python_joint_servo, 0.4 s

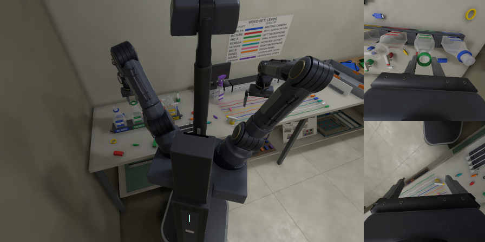R joints -3 -1 1 118 -22 66 13, 332 -252 319, 0 0 -100, 0 100 0, 110. L joints 30 16 -16 103 -13 42 -7, 349 508 213, 10 6 -99, -50 87 0, 38. Torso joints 578. Base. Camera -536 -69 970, 70 20 -69, 24 -97 -3
right.servo_j([-0.047, -0.021, 0.021, 2.059, -0.384, 1.155, 0.234])
right.gripper.move(0.110)
left.servo_j([0.515, 0.272, -0.276, 1.796, -0.219, 0.737, -0.124])
left.gripper.move(0.038)
torso.move(0.578)
base.move(0.000, 0.000, 0.000)

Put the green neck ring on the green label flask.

left.servo_j([0.511, 0.350, -0.277, 1.697, -0.214, 0.883, -0.114])
left.gripper.move(0.028)
